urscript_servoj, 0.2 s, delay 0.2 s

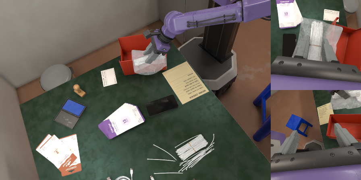R joints 127 53 78 115 127 62 -35, 416 -22 380, 2 77 -64, 95 -21 -22, 94. L joints 129 47 50 105 83 49 14, 607 176 225, 53 -26 -81, -46 -89 -1, 34. Torso joints 678. Camera 937 733 1068, -19 -47 -86, -80 59 -14
servoj([2.2221, 0.9252, 1.3607, 2.0083, 2.2171, 1.0838, -0.6025]) # right
rq_move(0) # right
servoj([2.2555, 0.8260, 0.8759, 1.8278, 1.4546, 0.8601, 0.2452]) # left
rq_move(163) # left
set_torso([0.678])

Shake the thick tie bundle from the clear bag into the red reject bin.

servoj([2.2077, 0.5386, 0.9447, 1.7867, 1.4154, 0.8936, 0.4207]) # left
rq_move(168) # left
